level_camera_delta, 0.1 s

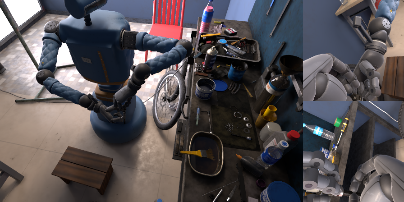R -135 789 590, 97 -3 23, 22 44 -87, 0, tips 18 36 108, 24 52 109, 6 45 63, -14 43 56. L -141 736 591, -1 100 0, 87 1 49, 24, tips 17 -27 123, 25 -67 125, 6 -67 125, -13 -40 67. Camera 876, 0 76 65, 100 0 0

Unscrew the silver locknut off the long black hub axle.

R500500500t505515494i499481481m500500500r500500500 L501501501500542499499t500499500i500500500m500500500r500500500
